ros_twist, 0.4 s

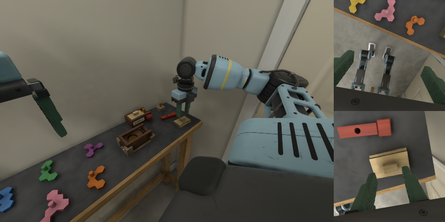R 414 -512 59, 1 0 -100, -28 -96 -1, 41. L 431 -35 251, 0 0 -100, 0 -100 0, 110. Base. Camera 190 -73 393, 49 -68 -55, -81 -59 0

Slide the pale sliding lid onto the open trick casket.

right_twist: {linear: {x: 0.000, y: -0.005, z: -0.012}, angular: {x: 0.00, y: 0.01, z: 0.00}}
right_gripper: {position: 0.041}
left_twist: {linear: {x: 0.000, y: 0.000, z: 0.000}, angular: {x: 0.00, y: 0.00, z: 0.00}}
left_gripper: {position: 0.110}
cmd_vel: {linear: {x: 0.000, y: 0.000}, angular: {z: 0.000}}
